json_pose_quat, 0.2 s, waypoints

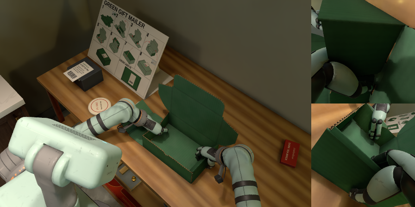R 532 -58 852, 1 8 -100, 16 98 9, 31, tips 13 23 104, 18 66 105, 3 68 106. L 549 162 836, 59 0 -81, -7 100 -5, 0, tips 10 -30 104, 17 -40 105, 2 -40 103. Base. Camera -9 -312 1865, 48 44 -76, 66 -75 -1
{"right": {"position": [0.532, -0.058, 0.852], "rotation": [0.004, 0.078, 0.996, 0.043], "gripper": 0.031, "thumb": [0.013, 0.023, 0.104], "index": [0.018, 0.066, 0.105], "middle": [0.003, 0.068, 0.106]}, "left": {"position": [0.549, 0.162, 0.836], "rotation": [0.311, -0.039, 0.949, -0.013], "gripper": 0.000, "thumb": [0.010, -0.030, 0.104], "index": [0.017, -0.040, 0.105], "middle": [0.002, -0.040, 0.103]}, "base": [0.000, 0.000, 0.000]}

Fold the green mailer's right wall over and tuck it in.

{"right": {"position": [0.533, -0.061, 0.847], "rotation": [0.003, 0.079, 0.996, 0.040], "gripper": 0.027, "thumb": [0.013, 0.026, 0.104], "index": [0.018, 0.064, 0.105], "middle": [0.003, 0.067, 0.106]}, "left": {"position": [0.550, 0.163, 0.827], "rotation": [0.308, -0.038, 0.951, -0.011], "thumb": [0.017, -0.060, 0.090], "index": [0.016, -0.022, 0.095], "middle": [0.004, -0.033, 0.100]}}
